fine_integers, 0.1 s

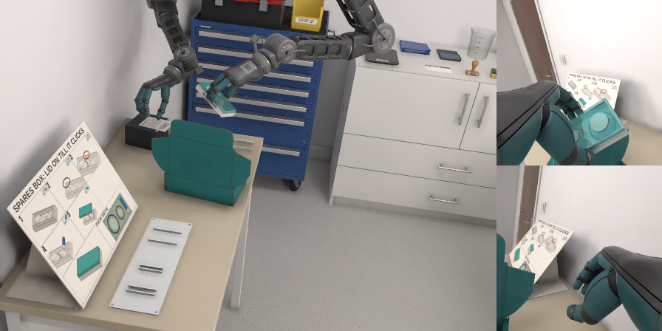R 332 -123 195, 50 22 -84, 83 -39 39, 26, tips 15 27 125, 21 67 125, 4 67 125, -13 68 121. L 327 112 327, 24 -44 -86, -96 4 -28, 54, tips 14 -12 124, 23 -81 125, 7 -81 125, -11 -43 56. Base. Camera 1584 922 1017, -75 -41 -52, -53 85 9
33155,-12328,19542,23845,16716,8475,2569,1532,2665,12472,2085,6722,12549,368,6746,12544,-1250,6774,12149,32696,11189,32696,19494,-21704,7653,5365,1440,-1212,12427,2330,-8059,12519,673,-8094,12502,-1074,-4348,5623,0,0,0

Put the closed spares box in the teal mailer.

33246,-12256,19574,23848,16729,8504,2588,1522,2673,12471,2109,6698,12550,416,6742,12547,-1252,6726,12150,32775,11262,32747,19484,-21735,7673,3898,1609,-4115,11832,2242,-6728,12353,558,-6564,12173,-1027,-4301,5660,-1363,-628,454
